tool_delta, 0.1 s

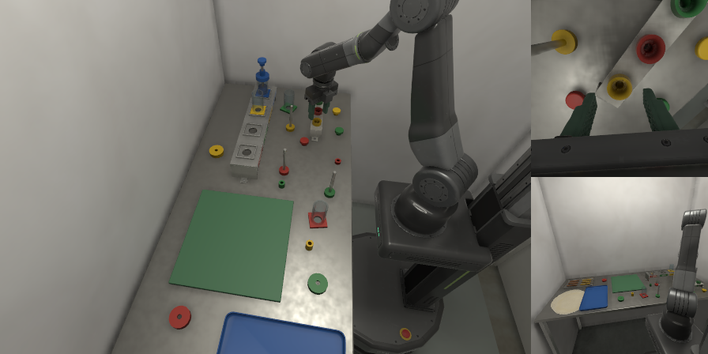R 183 731 881, 0 100 0, 85 0 52, 55. Base. Camera 824, -2 78 62, 100 2 0

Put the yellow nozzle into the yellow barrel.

R500501509 B500500500
